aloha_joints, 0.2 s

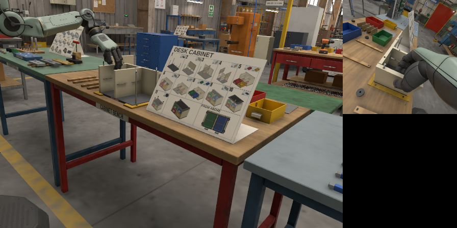R joints -19 18 85 -38 -89 91, 664 69 994, 23 7 -97, 33 -95 1, 29, tips 19 32 148, 31 80 150, 8 80 150, -13 48 80. Torso joints 836. Base. Camera 327 -1230 1233, 43 83 -34, 90 -44 6
[-0.333, 0.309, 1.478, -0.658, -1.552, 1.583, 0.25, 0.019, 0.032, 0.148, 0.031, 0.080, 0.150, 0.008, 0.080, 0.150, -0.013, 0.048, 0.080, 0.836, 0.000, 0.000, 0.000]

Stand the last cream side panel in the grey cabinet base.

[-0.336, 0.300, 1.574, -0.643, -1.587, 1.486, 0.25, 0.019, 0.032, 0.148, 0.031, 0.081, 0.150, 0.008, 0.081, 0.150, -0.013, 0.048, 0.079, 0.836, 0.000, 0.000, 0.000]
